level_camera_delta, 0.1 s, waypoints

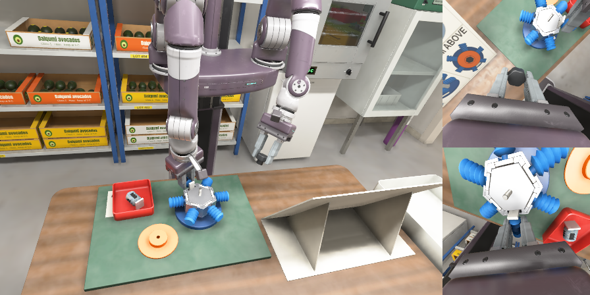R -37 565 574, 6 98 19, -69 18 -70, 21. L 183 488 624, -28 90 -34, -77 1 64, 36. Base. Camera 656, 7 60 80, 99 -12 0

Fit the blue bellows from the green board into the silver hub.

R500510500500499500479 L500500500500500500464 B501501500
